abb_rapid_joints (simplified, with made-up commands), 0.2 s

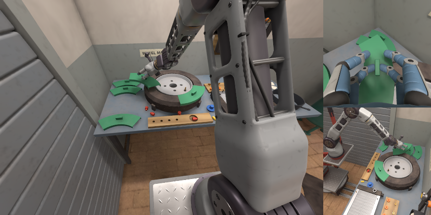R joints -8 35 101 91 33 -32, 979 231 183, 50 62 -61, 79 -62 3, 30, tips 18 -23 146, 18 23 147, -18 11 144, -18 -11 144. Torso joints 379. Base. Camera 303 181 551, 69 -8 -72, -11 -99 0
MoveAbsJ [-7.8,35.4,101.3,90.6,32.8,-32.1], v10, fine, tool0;
g_MoveTo 30.2;
Set_thumb [18.4,-23.0,146.4];
Set_index [18.4,23.2,146.7];
Set_middle [-18.4,11.1,143.9];
Set_ring [-18.4,-10.8,143.9];
Set_torso [379.1];
Set_base [0.0,0.0,0.0];

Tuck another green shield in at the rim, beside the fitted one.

MoveAbsJ [-2.7,34.5,102.6,90.3,32.3,-31.8], v400, fine, tool0;
g_MoveTo 29.9;
Set_thumb [18.4,-22.8,146.5];
Set_index [18.4,23.5,146.9];
Set_middle [-18.4,-12.2,130.7];
Set_ring [-18.4,12.6,130.5];
Set_base [-0.2,0.0,0.0];
